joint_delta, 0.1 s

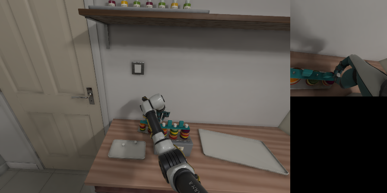R joints 53 20 64 -15 -91 50, 602 -495 124, 0 1 -100, 40 -92 -1, 7, tips 15 34 124, 24 52 125, 6 61 125, -10 43 56, -22 42 51. Torso joints 292. Base. Camera 112 -52 622, 76 -48 -44, -52 -86 4

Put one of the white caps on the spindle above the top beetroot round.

R491499495500513507493t500508498i500498499m500494498r499499500l500500500
